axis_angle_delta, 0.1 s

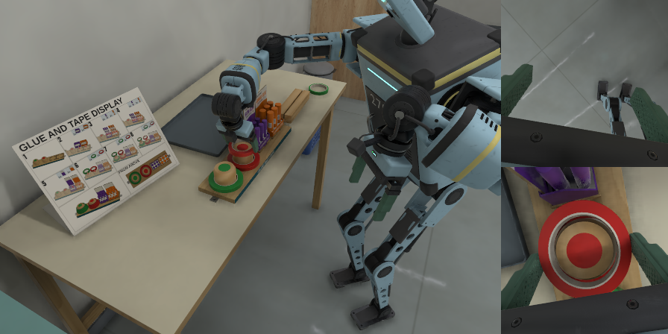R 530 -175 94, -26 -26 -93, -71 71 0, 96. L 395 341 286, 20 1 -98, -12 -99 -3, 110. Base. Camera 779 807 833, -21 -74 -64, -96 29 -3

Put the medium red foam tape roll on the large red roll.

right position: 0.0 0.0 -0.4; rotation: 0.53 -0.85 0.05 0.1; gripper: 9.6
left position: 0.0 0.0 0.0
